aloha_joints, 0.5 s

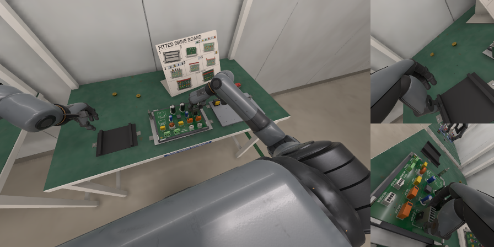R joints 8 42 -7 114 70 -78 -52, 520 -242 52, 17 -2 -98, 26 96 3, 16, tips 16 24 123, 25 68 125, 6 45 63, -14 42 56. L joints 67 91 -71 117 -113 51 -129, 527 229 150, 0 0 -100, -100 6 0, 35, tips 17 -21 124, 26 -72 125, 6 -72 125, -13 -40 66. Torso joints 648. Base. Head -21 56. Camera 116 -26 578, 52 -20 -83, -36 -93 0
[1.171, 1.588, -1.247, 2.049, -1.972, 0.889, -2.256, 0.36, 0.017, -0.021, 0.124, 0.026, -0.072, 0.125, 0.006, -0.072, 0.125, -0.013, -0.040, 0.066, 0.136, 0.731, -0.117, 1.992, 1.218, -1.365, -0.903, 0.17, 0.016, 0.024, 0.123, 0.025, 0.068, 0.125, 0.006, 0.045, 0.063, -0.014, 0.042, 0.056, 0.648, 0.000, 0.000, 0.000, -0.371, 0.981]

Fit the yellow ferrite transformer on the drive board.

[1.171, 1.588, -1.247, 2.049, -1.972, 0.889, -2.256, 0.36, 0.017, -0.022, 0.124, 0.026, -0.072, 0.125, 0.006, -0.071, 0.125, -0.013, -0.040, 0.066, 0.135, 0.730, -0.117, 1.991, 1.218, -1.364, -0.904, 0.25, 0.017, 0.018, 0.123, 0.026, 0.073, 0.125, 0.006, 0.043, 0.070, -0.014, 0.040, 0.062, 0.648, 0.000, 0.000, 0.000, -0.370, 0.981]
